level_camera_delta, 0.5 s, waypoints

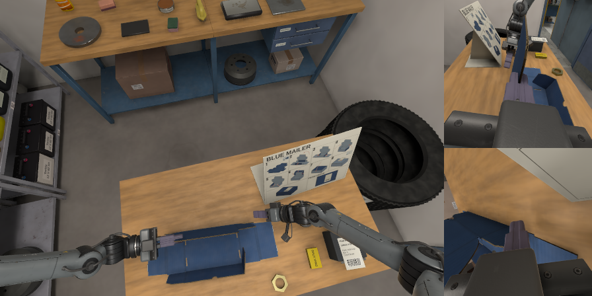R 152 946 58, -73 69 3, 68 72 15, 0. L -144 766 -32, 98 16 15, 13 10 -99, 2. Base. Camera 997, 0 93 36, 100 0 0

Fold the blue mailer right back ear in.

R475510443512505499500 L499506498498500501498 B500500500
